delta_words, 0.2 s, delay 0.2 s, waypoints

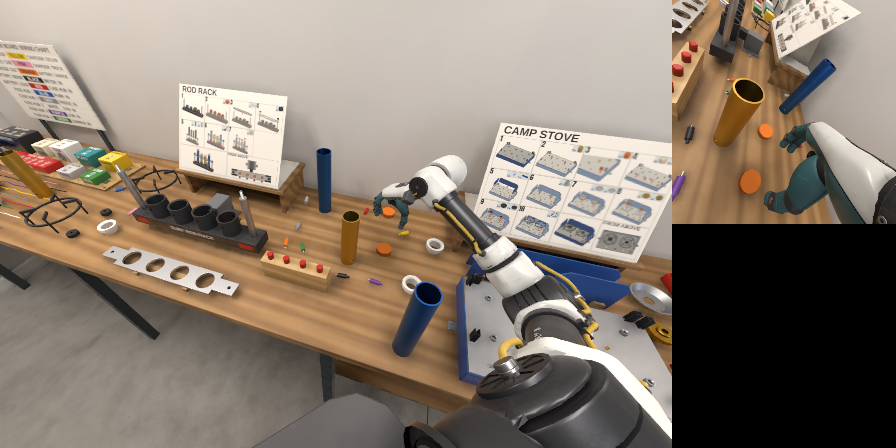R 164 505 554, 0 100 0, -68 0 73, 67, tips 15 6 124, 24 87 125, 6 88 125, -10 40 66, -21 39 59. Base. Head -28 42. Camera 658, 1 69 72, 100 -1 0

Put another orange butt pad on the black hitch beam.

R right 2 down 68 near 2 tipaway 0 open 1t500499500i500500500m500500500r500501500l500500500 B500499500
